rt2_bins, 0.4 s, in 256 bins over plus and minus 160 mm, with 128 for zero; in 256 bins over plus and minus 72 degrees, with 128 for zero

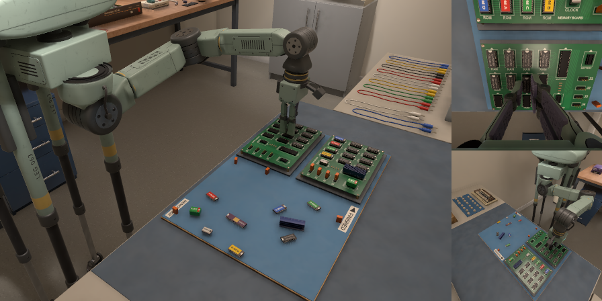R 668 304 63, 0 0 -100, -16 -99 0, 15. Base. Camera 877 -584 585, -35 75 -56, 90 43 1

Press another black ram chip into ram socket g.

0 128 128 120 128 128 128 255 128 128 128
